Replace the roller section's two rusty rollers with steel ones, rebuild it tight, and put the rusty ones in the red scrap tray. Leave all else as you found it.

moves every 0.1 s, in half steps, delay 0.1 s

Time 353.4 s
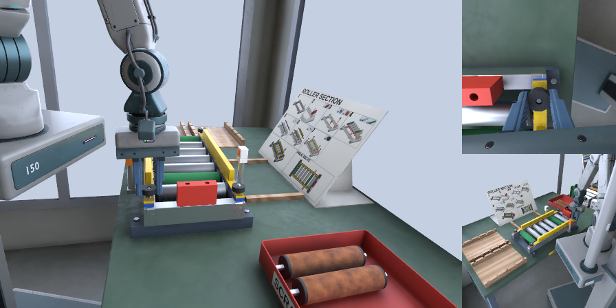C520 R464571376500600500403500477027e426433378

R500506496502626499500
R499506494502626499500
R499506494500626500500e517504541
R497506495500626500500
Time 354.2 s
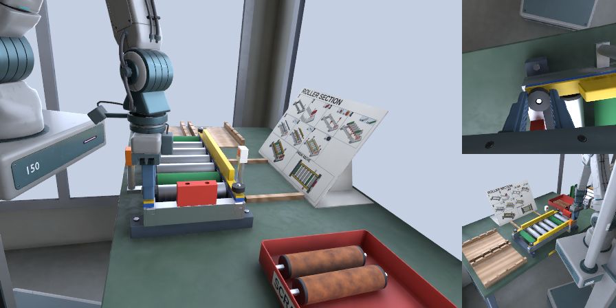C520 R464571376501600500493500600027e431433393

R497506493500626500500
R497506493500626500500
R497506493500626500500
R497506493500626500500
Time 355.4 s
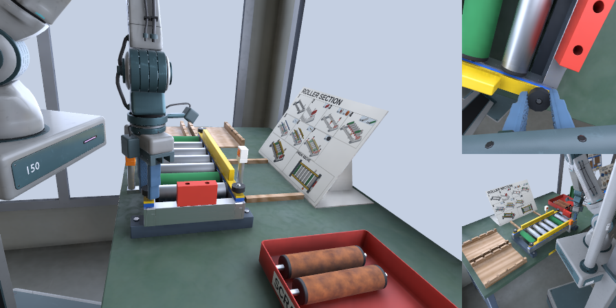C520 R464571376500600501558500418027e438440419

R497506493498626501500e519536553
R498506492498626501500e520540552
R498506492497624499500e519540549
R498506490497612499500e517536541
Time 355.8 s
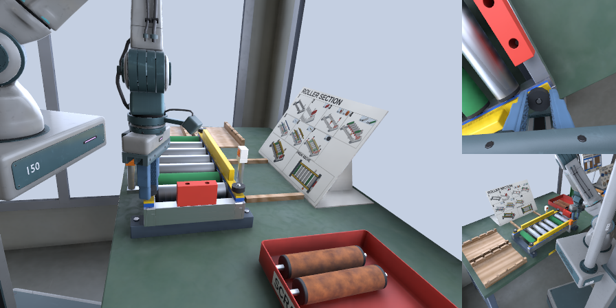C520 R464571376500600501475501403027e441446429

R498504490498594501515
R498504490498558501512
R497502493
hold
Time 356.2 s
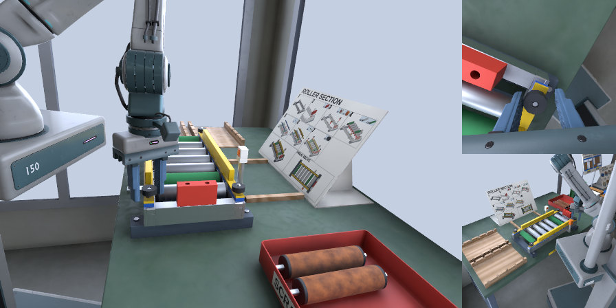C520 R463571375500600500428500430039e444452435

hold
R501500502
hold
hold
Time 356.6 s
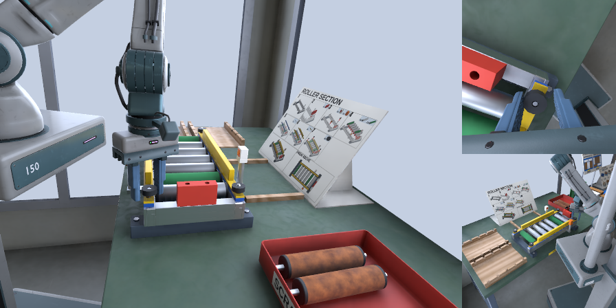C520 R463571375500600500428500430039e443452435

hold
hold
R501498502
R500496504500492500500
R500496504500452500500
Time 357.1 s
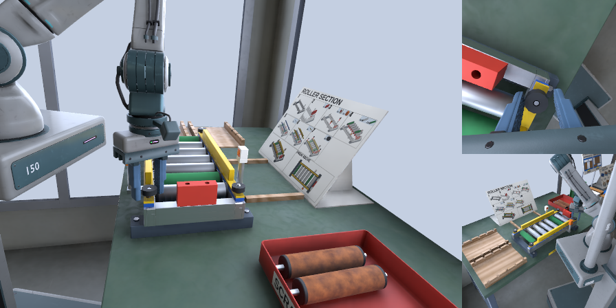C520 R464571376500600500429500430039e443452435

R499500503500408500500
R501500497500384500500
R501500497501378502500e489470459
R500500500501376502500
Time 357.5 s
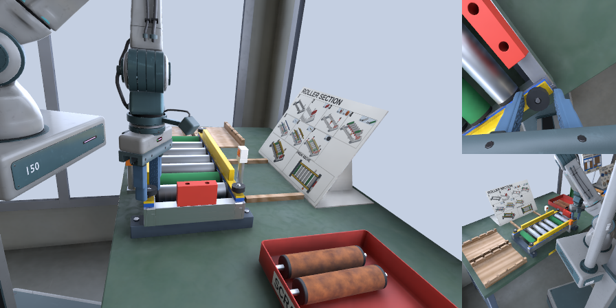C520 R464571376500600500483500401039e441447430

R500500500500376500500
R500498500500376500500
R500498500498376501500
R501500502499376503500
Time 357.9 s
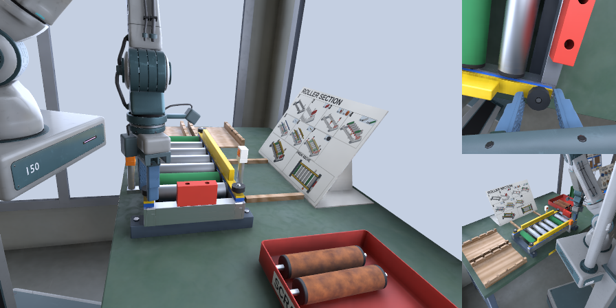C520 R464571376500600500565500424039e438441420

R500500500501376502500e490482456
R500500500501376502500
R500500500500378500500
R500500500500378500500
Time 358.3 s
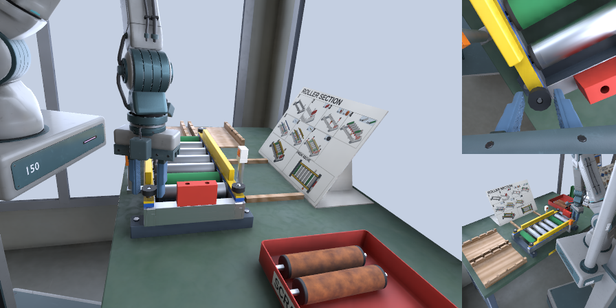C520 R464571376500600500600500500039e436437412

R500500500501378502500
R500500500501376502500
R501500502500376500500
R500500500500376500500
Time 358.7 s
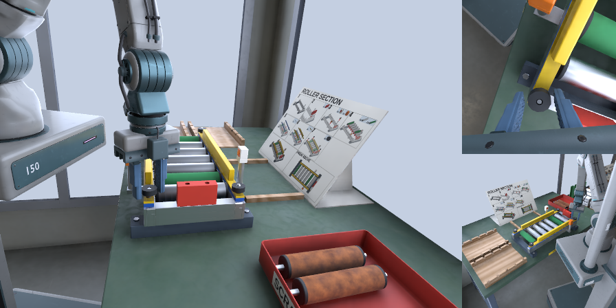C520 R464571376500600500573500569039e433434402

R500500500500378500500
R500500500498378501500
R501500502498378501500e493496470
R501500502500376500500
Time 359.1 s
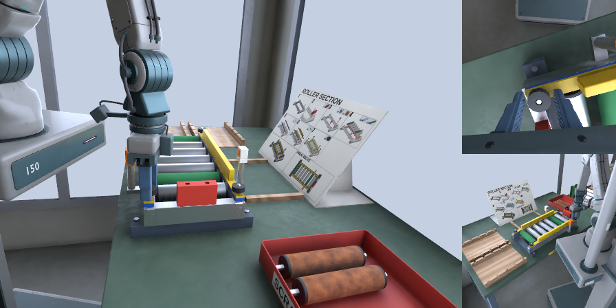C520 R464571376500600499484501599039e431433394

R501500502500376500500
R500500500500378500500
R498500501500378500500
R500500500500378500500e490500469
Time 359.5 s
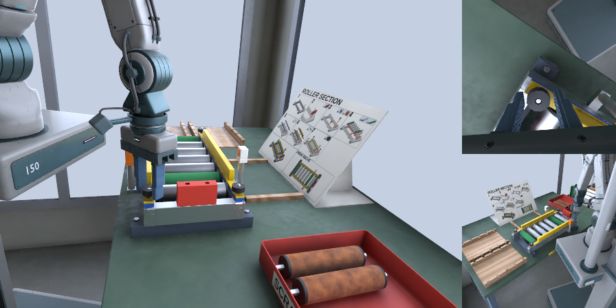C520 R464571376500600500414500552039e429432386

R500500500500376500500
R501500502500376500500
R500500500500378500500
R500500500499378498500
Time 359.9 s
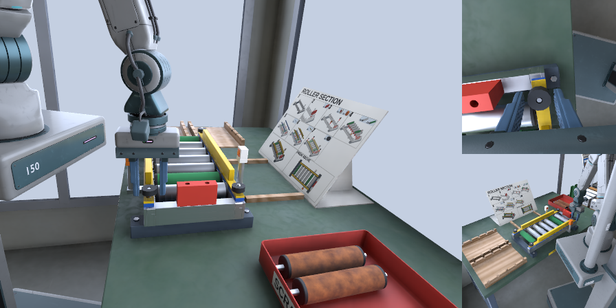C520 R464571376500600500405500468039e427433379

R501500502499380498500
R499500503499392498500
R500500500500410500483
R500500500500444500500
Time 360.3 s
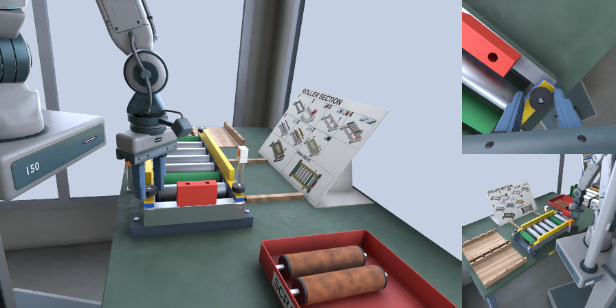C520 R464571376500600500457500410039e425434372

hold
hold
R502498504502500499492
hold
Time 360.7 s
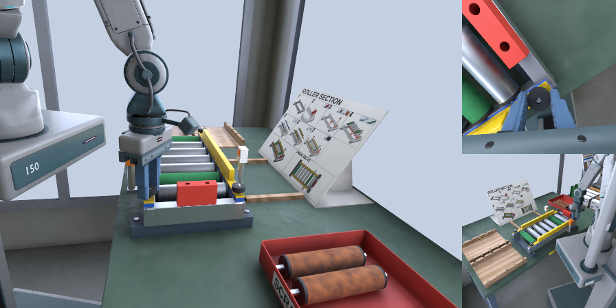C520 R463571376500600500473500404029e424434369

hold
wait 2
R502500504500550500500
R502500504500598500500e513492541
R504500503502624499500
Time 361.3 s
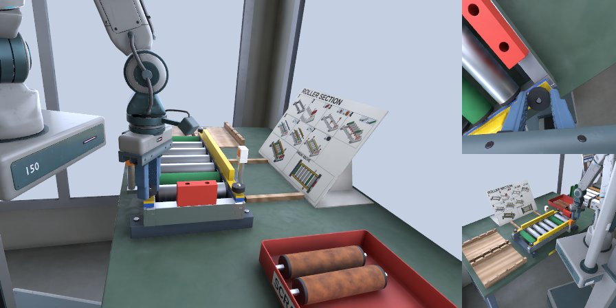C520 R463571376500600500464500407029e424434370

R503500501502626499500
R503500501500628500500
R501500502500628500500
R500500500502626499500
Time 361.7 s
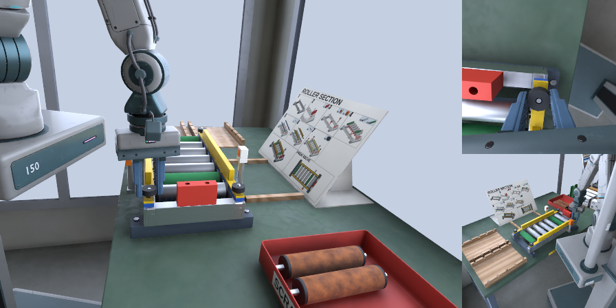C520 R463571376500600500406500467029e427433379

R500500500502624499500
R500500500502624499500
R500500500500624500500
R497500499500624500500
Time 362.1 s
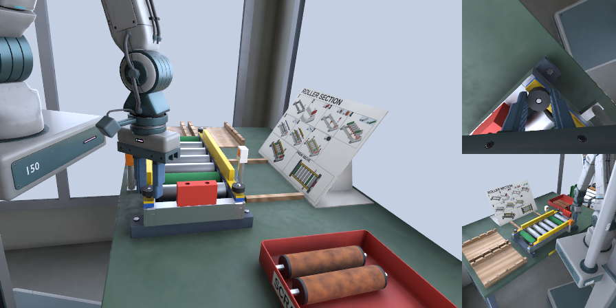C520 R464571376500600500414500551029e429432385

R497500499500624500500
R497500499500624500500e512504543
R497500499500624500500
R496500500500622500500
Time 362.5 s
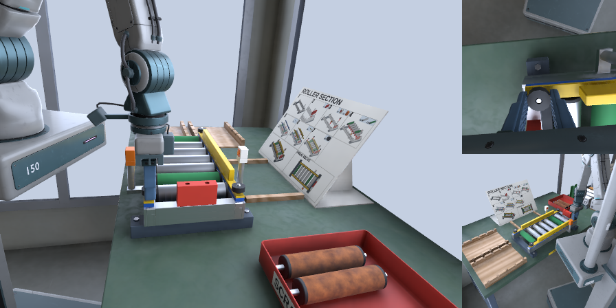C520 R464571376500600500484500599029e431433393

R496500500500622500500
R496500500500624500500
R496500500500624500500
R496500500502624499500
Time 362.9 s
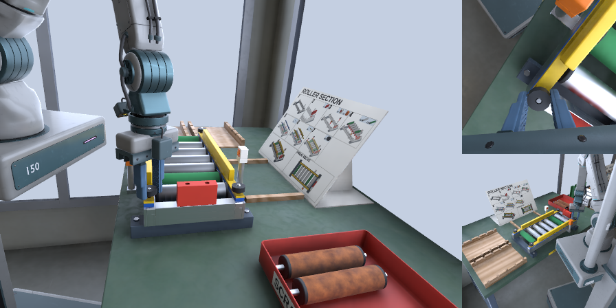C520 R464571376500600500564500576029e433434401

R496500502501624497500
R496500502499624498500e513514551
R496500502500622500500
R498500501500622500500
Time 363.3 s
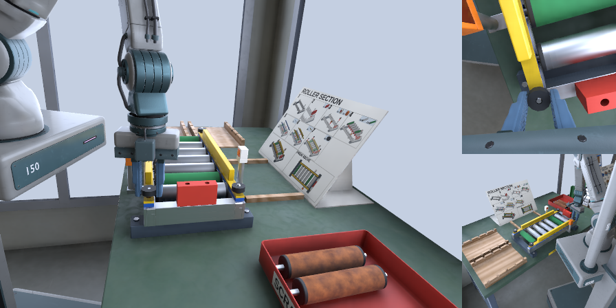C520 R464571376500600500600500500029e436436410

R498500501501624497500
R498500501499624498500
R498500501499624498500
R500500500499624498500
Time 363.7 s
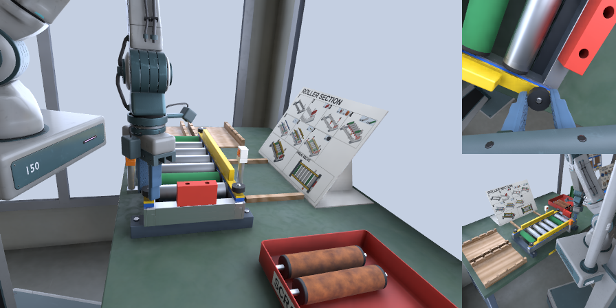C520 R464571376500600500565500424029e439441420

R499500498499624498500e513532551
R499500498499624498500
R499500498499620498500
R499500498499608498500
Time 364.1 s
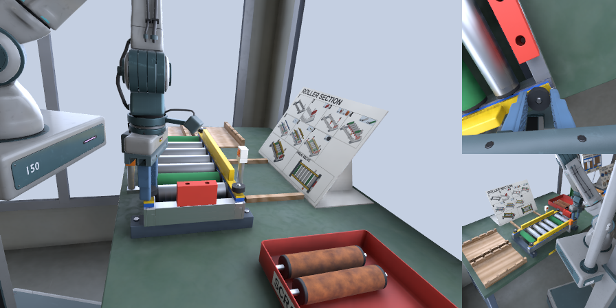C520 R464571376500600500484500401029e441447430

R499500498497590499515
R498500496498556501510
R498500496500522500500
hold
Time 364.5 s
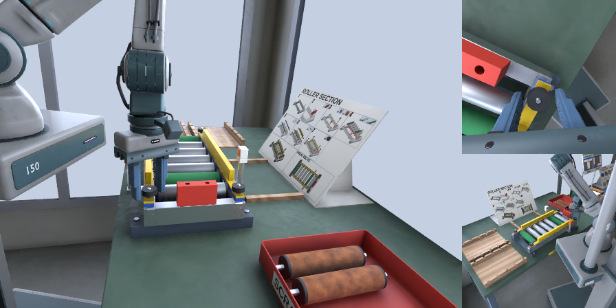C520 R464571376500600500429500429044e443451436

R500500500
hold
hold
hold
R500500500500452500500e497492493
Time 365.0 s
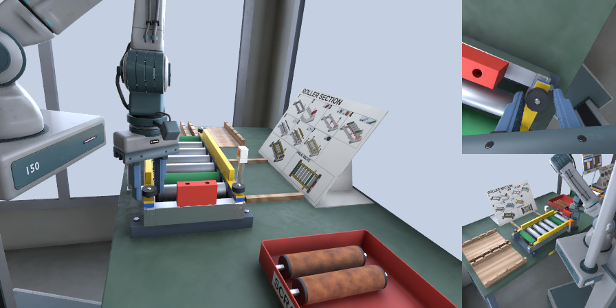C520 R464571376500600500428500430039e443451435

R500500500498404501500
R499500498498378501500
R500500500501378502500
R500500500501376502500
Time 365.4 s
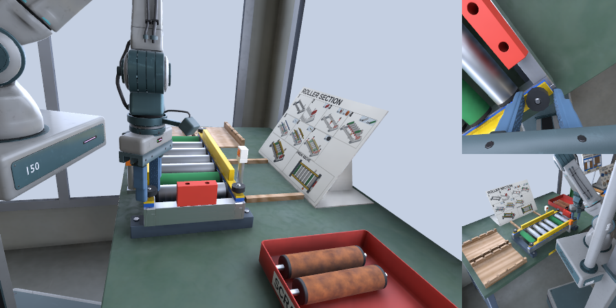C520 R463571376500600500484500401039e442448431

R500498500501376502500
R500498500500376500500
R500500500500376500500e488476455
R500500500500376500500
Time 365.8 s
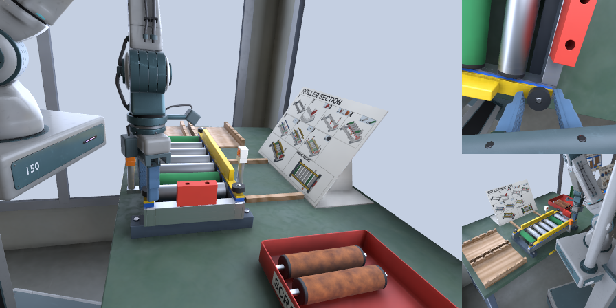C520 R464571376501600500565500424039e439441421

R500500500499378503500
R500498500499378503500
R500500500501376502500
R501500502501376502500
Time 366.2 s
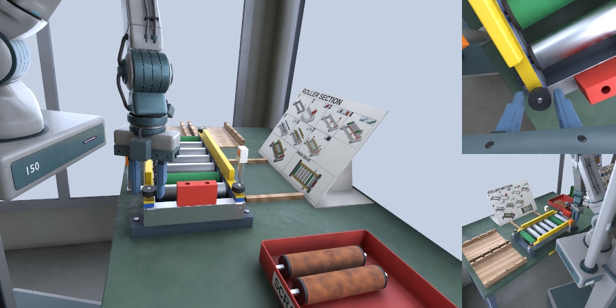C520 R464571376500600499600500500039e436437412

R500500500500376500500
R501500502500378500500
R500500500500378500500
R500500500501376502500
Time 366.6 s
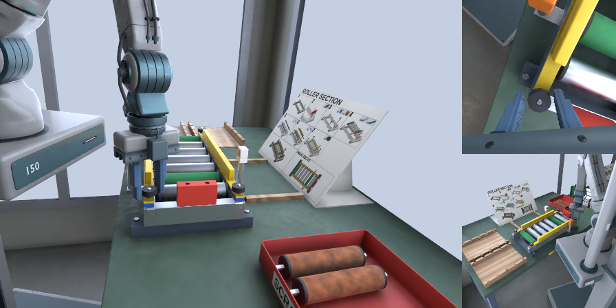C520 R464571376500600500565500576039e433434402

R500500500500376500500e491494467
R500500500500378500500
R501500502498378501500
R500500500498376501500
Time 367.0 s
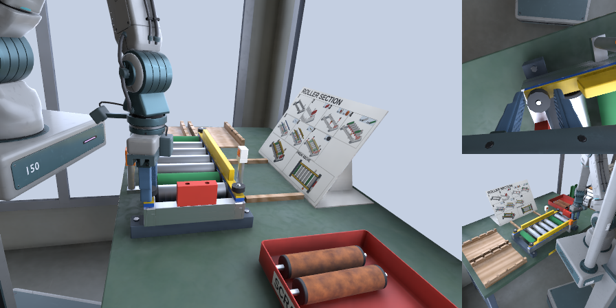C520 R464571376500600500484500599039e432433395

R500500500500376500500
R500498500500378500500
R501498502500378500500
R501500502500378500500
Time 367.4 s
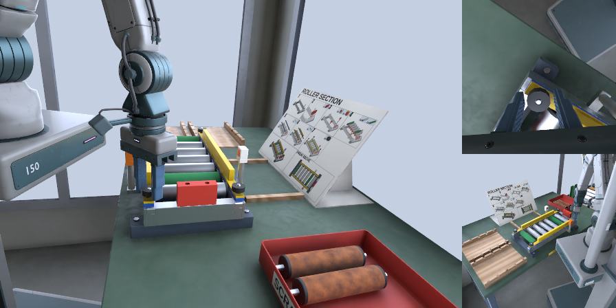C520 R464571376500600500414500552039e429433387

R500500500500378500500
R500500500500378500500
R498500501500376500500
R501500502499376498500e492504469
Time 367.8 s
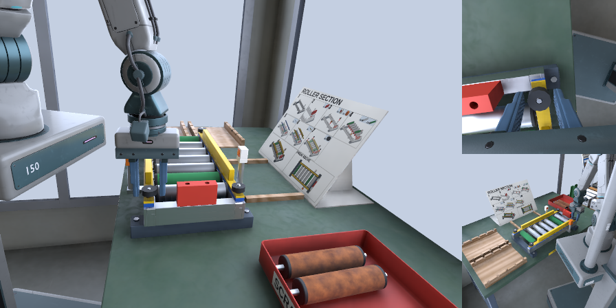C520 R464571376500600500405500468039e427433379

R500500500499380498500
R501500502500392500500
R498500501500410500483
R500500500500446500500
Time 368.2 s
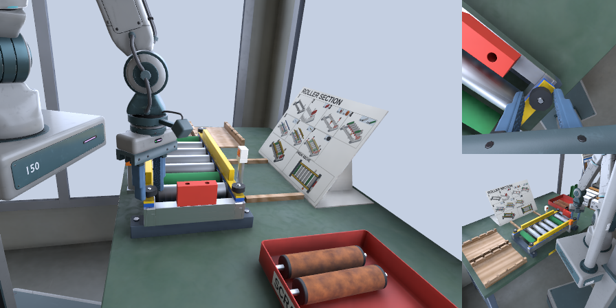C520 R464571376500600500457500410036e425434372

R502500504501478497500
hold
R502500504502500499493
R502500504500500500504
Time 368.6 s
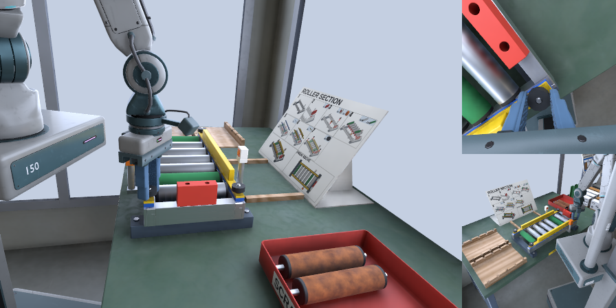C520 R463571376500600500473500404028e424434370

hold
hold
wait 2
R502500504502550499500
R502500504502598499500
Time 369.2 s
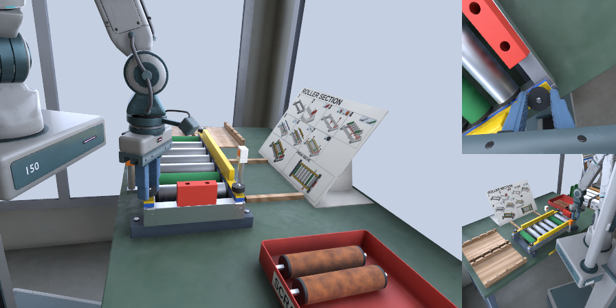C520 R463571376500600499474499404028e425434370

R504500503502624499500
R503500501502626499500
R503500501502628499500
R501500502500628500500
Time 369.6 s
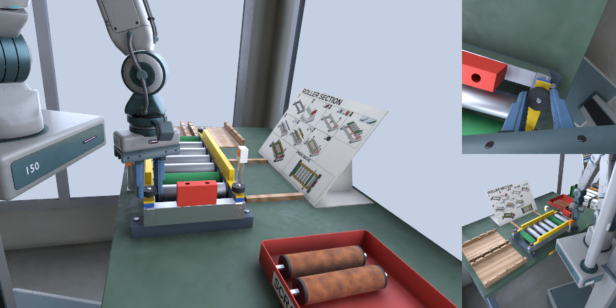C520 R463571376500600500415500447028e426433376

R500500500500626500500
R500500500500624500500
R500500500502624499500e511500541
R500500500502624499500
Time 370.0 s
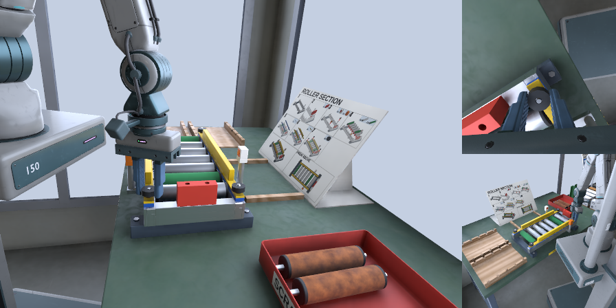C520 R464571376500600500402500521028e429433384

R497500499500624500500
R497500499501624502500
R497500499501624502500
R497500499500622500500
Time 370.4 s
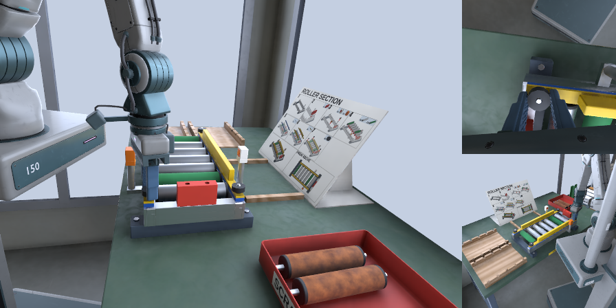C520 R464571376501600500463500593028e431433392

R496500500500622500500
R496500500500624500500
R496500500502624499500
R496500500502624499500
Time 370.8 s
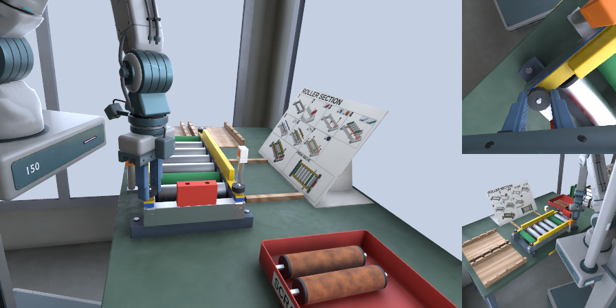C520 R464571376501600500547500588028e433434400

R496500500500622500500
R496500500500622500500
R496500500500624500500
R498500501502624499500
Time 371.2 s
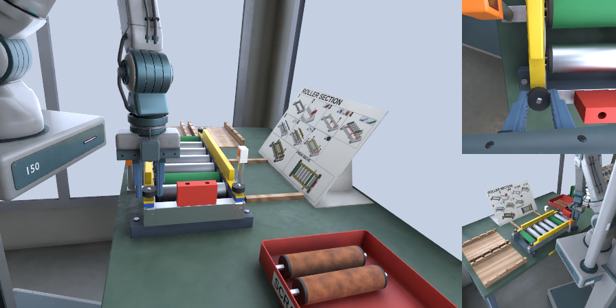C520 R464571376500600500598500522028e435436408

R498500501502624499500e516522552
R498500501500624500500
R497500499500624500500
R497500499499622498500
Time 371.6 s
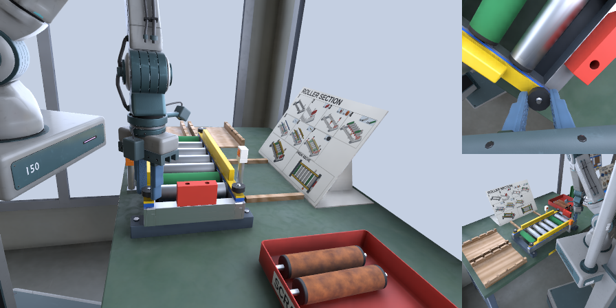C520 R464571376500600500586500448028e438440418

R499500498499622498500
R499500498500624500500
R499500498500624500500
R499500498497622499500
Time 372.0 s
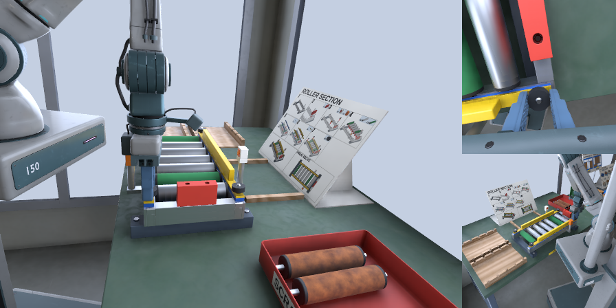C520 R464571376500600501506501400028e441445427

R499500498497610499500e511534546
R498500496500590500514
R498500496500554500511
hold
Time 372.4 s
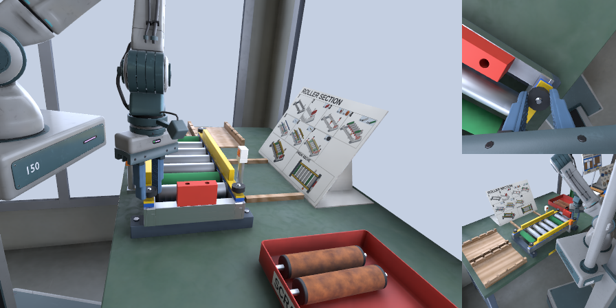C520 R464571377500600500435501424033e443451435

R500502500498504501500
hold
R500500500
hold
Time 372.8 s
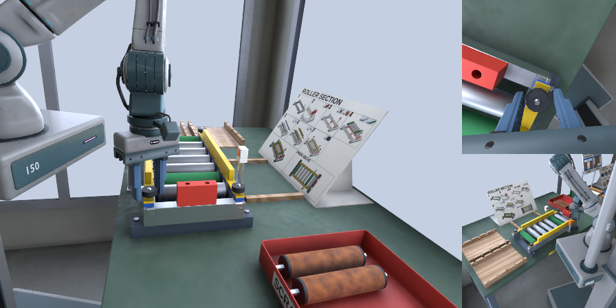C520 R464572376500600500428500431039e443452436

hold
hold
R500500500500452500500
R500500500500404500500
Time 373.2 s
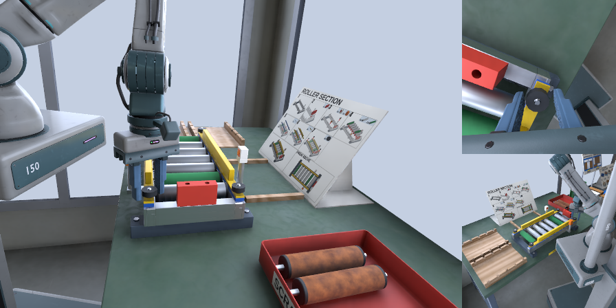C520 R464572376500600500429500429039e443452436

R500500500501378502500e490468460
R500500500501376502500
R500500500501376502500
R499498498500376500500
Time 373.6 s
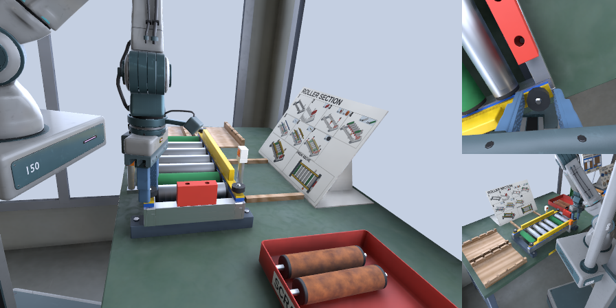C520 R464572376500600500505500400039e442446429

R499498498500376500500e486474456
R501500502500376500500
R501500502499376503500
R500500500499376503500
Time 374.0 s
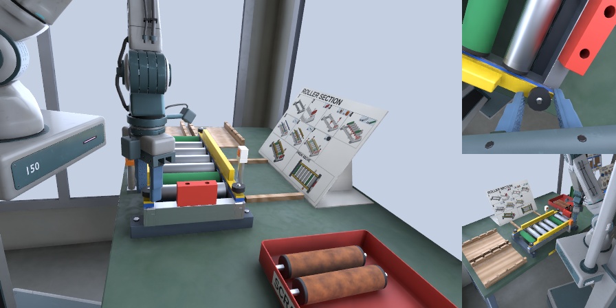C520 R464572376501600500580500439039e439441419

R500500500501376502500
R500500500500378500500
R500500500500378500500
R500500500501376502500
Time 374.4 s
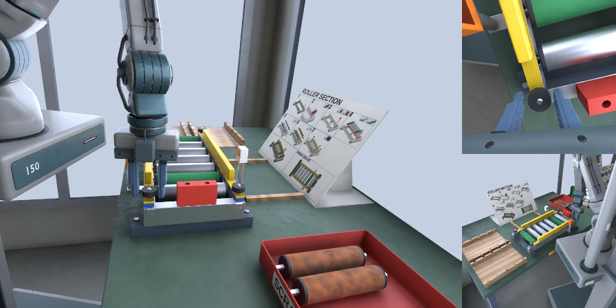C520 R464572376501600500598500521039e436437409

R500500500501376502500
R500498500500378500500
R498498501500378500500e489492468
R501500502500376500500
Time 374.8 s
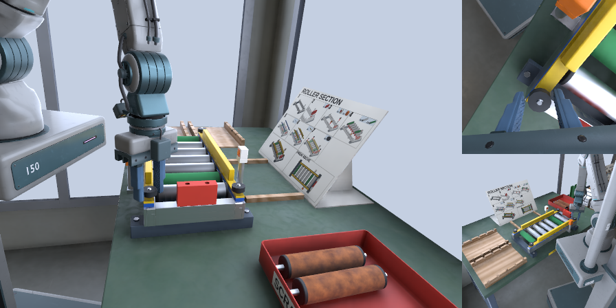C520 R463571376501600500547500588039e433434400

R501500502498376501500
R500500500498378501500
R500500500500378500500
R501500502500378500500
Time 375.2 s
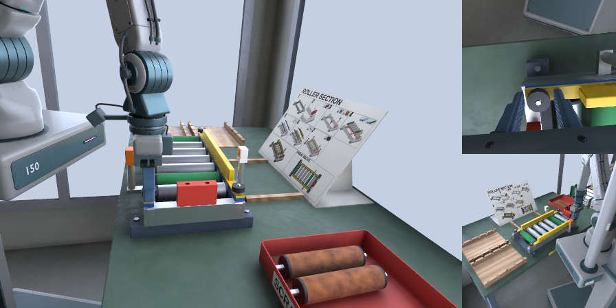C520 R463572376500600500463501593039e431433393

R500500500500376500500
R500500500500376500500
R500500500500378500500
R500500500500378500500
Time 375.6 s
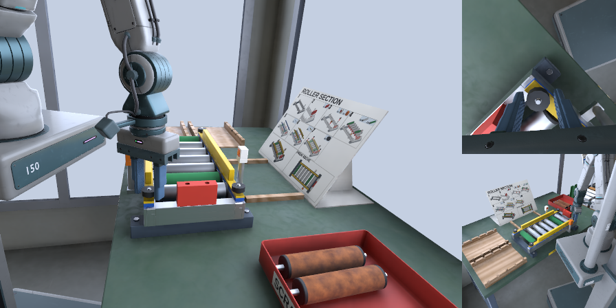C520 R464572376500600500405500532039e429433385

R499500503498378501500
R501500502499378498500e491502471
R501500502500378500500
R500500500500380500500
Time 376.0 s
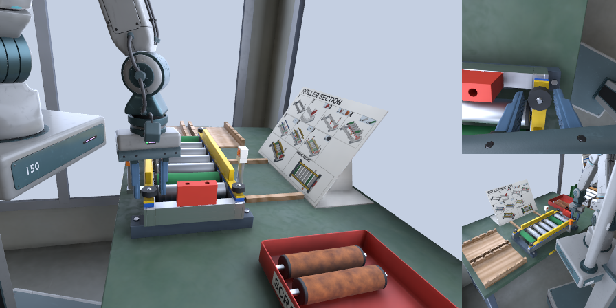C520 R464572376500600500414500449039e427433378

R500500500500390500500
R500500500499410498461
R500500500499446498500
R502498504500476500500
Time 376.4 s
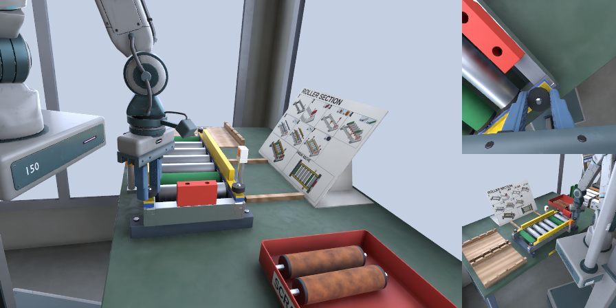C520 R463572376500600499468500405028e425434371

hold
hold
R502500504502550499500
R502500504502598499500
